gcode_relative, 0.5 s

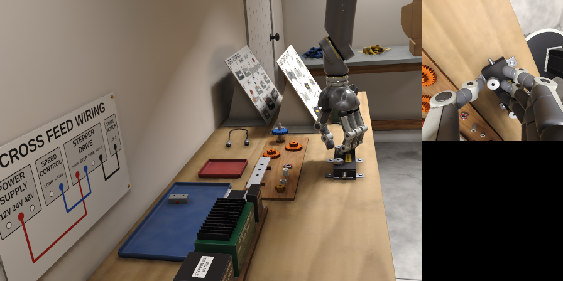R 507 -160 57, 0 1 -100, -99 17 0, 31, tips 0 -28 176, 30 27 178, 0 26 178, -30 27 178. Base. Camera -36 990 520, 64 -70 -32, -76 -64 -11

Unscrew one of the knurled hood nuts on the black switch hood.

G91 G1 X-0.3 Y-0.3 Z0.1 A-0.3 B0.2 C-37.5 S31.5
